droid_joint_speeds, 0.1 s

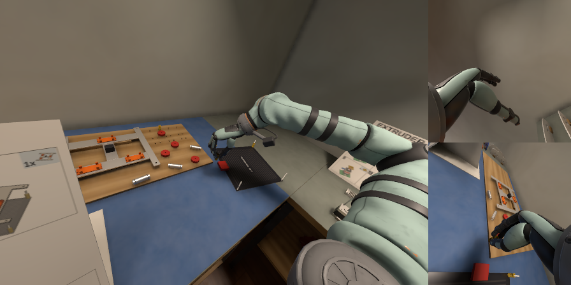R joints 96 121 -70 121 144 -62 -11, 464 -348 95, 1 0 -100, 69 72 0, 3, tips 12 30 104, 20 45 105, 5 46 105. L joints 90 121 -37 113 84 -57 66, 556 429 355, 69 13 -71, -70 -12 -70, 79, tips 12 7 104, 18 -85 106, 3 -85 105. Torso joints 92. Base. Head -42 20. Camera 250 -62 377, 54 -63 -56, -63 -74 23

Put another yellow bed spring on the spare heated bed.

[0.21, 0.84, -0.36, 0.39, 0.56, -0.29, -0.75, 1.00, 0.000, 0.000, 0.000, 0.000, 0.000, 0.000, 0.000, 0.000, 0.000, 0.01, -0.01, 0.02, -0.01, 0.02, -0.02, -0.01, 0.02, 0.000, 0.000, 0.000, 0.000, 0.000, 0.000, 0.000, 0.000, 0.000, -0.004, 0.000, 0.000, 0.00, 0.00, 0.00]
